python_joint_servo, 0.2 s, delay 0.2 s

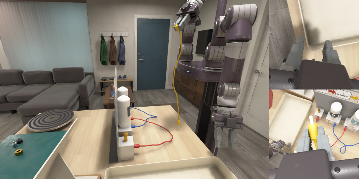R joints -69 13 2 87 -38 44 56, 336 255 621, 61 39 -69, 53 -85 0, 15. L joints 64 39 35 100 7 -15 -1, 229 557 157, 12 33 -94, 94 -34 1, 38. Torso joints 927. Base. Camera 632 938 540, -10 -94 -33, -99 11 -1
right.servo_j([-1.197, 0.218, 0.042, 1.523, -0.659, 0.773, 0.978])
right.gripper.move(0.015)
left.servo_j([1.122, 0.687, 0.610, 1.747, 0.121, -0.265, -0.018])
left.gripper.move(0.038)
torso.move(0.927)
base.move(0.000, 0.000, 0.000)

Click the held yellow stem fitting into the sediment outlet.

right.servo_j([-1.197, 0.209, 0.042, 1.531, -0.658, 0.774, 0.978])
right.gripper.move(0.000)
left.servo_j([1.120, 0.682, 0.611, 1.752, 0.123, -0.267, -0.018])
